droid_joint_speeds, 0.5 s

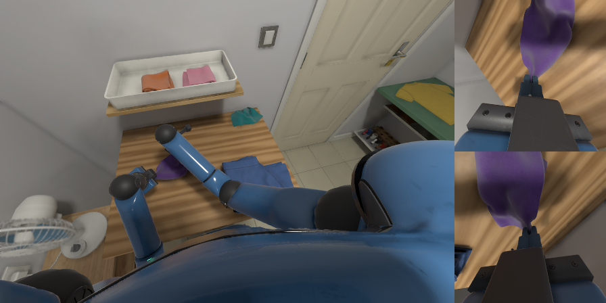R joints -38 32 85 -13 -100 -100, 573 107 872, 36 1 -93, 67 69 26, 5. L joints 4 -8 139 2 -98 -65, 450 235 882, 54 0 -84, -74 -48 -48, 4. Torso joints 592. Base. Camera 98 -18 1505, 53 -14 -84, -26 -97 0

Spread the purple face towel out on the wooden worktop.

[0.00, -0.27, 0.61, -0.15, -0.13, 0.41, 0.97, -0.08, 0.14, 0.07, -0.05, -0.11, -0.28, 0.98, 0.000, 0.000, 0.000, 0.000]
